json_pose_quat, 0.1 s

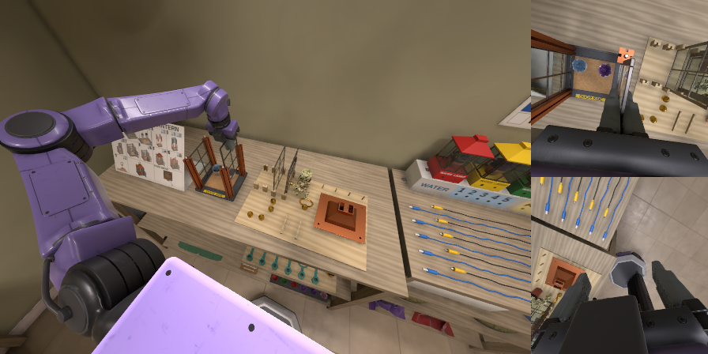R 462 -479 400, 0 0 -100, -71 -71 0, 94. L 534 388 249, 21 3 -98, 14 -99 0, 7. Base. Head 26 50. Camera 120 34 694, 58 28 -77, 44 -90 0
{"right": {"position": [0.462, -0.479, 0.400], "rotation": [0.001, 0.924, -0.383, 0.002], "gripper": 0.094}, "left": {"position": [0.534, 0.388, 0.249], "rotation": [0.006, -0.992, -0.068, -0.105], "gripper": 0.007}, "base": [0.000, 0.000, 0.000], "head": [0.455, 0.873]}

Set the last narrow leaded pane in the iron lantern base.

{"right": {"position": [0.461, -0.480, 0.400]}, "left": {"position": [0.533, 0.387, 0.192], "rotation": [0.010, -0.992, -0.068, -0.104], "gripper": 0.000}}
